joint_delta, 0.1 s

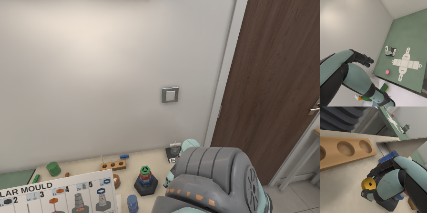R joints -31 27 32 92 108 -101 -66, 125 -477 81, 0 -1 -100, 56 83 -1, 23, tips 13 20 105, 20 56 106, 6 56 105. L joints -27 92 66 110 134 -110 53, 306 469 598, 0 0 -100, -100 0 0, 81, tips 13 10 103, 18 -89 104, 3 -90 105. Torso joints 435. Base. Head -67 33. Camera 25 -82 787, 32 -77 -55, -92 -39 0

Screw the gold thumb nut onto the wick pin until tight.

R485557490561561475573485t502514497i499492498m499495498 L500501499499500501500500 B500500500 E500500
